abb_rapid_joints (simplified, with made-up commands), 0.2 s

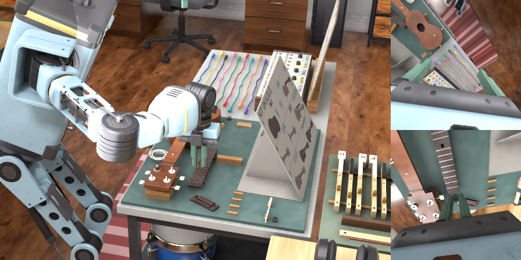R joints 99 53 -83 112 -100 89 -21, 459 -256 905, 1 -1 -100, 98 -18 1, 15. L joints 151 58 -90 114 123 -110 87, 366 282 1210, 0 0 -100, -42 91 0, 110. Torso joints 438. Base. Camera 494 -1782 1878, -3 87 -49, 100 4 1
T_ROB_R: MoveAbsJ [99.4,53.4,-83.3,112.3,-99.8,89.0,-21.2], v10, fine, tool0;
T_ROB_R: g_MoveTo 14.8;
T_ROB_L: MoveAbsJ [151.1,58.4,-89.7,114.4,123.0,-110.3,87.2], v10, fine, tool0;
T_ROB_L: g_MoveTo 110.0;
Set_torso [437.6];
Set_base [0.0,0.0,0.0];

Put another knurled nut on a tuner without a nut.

T_ROB_R: MoveAbsJ [99.6,56.5,-83.3,117.2,-99.2,89.1,-43.8], v150, fine, tool0;
T_ROB_R: g_MoveTo 0.3;
Set_base [-0.1,0.2,0.0];
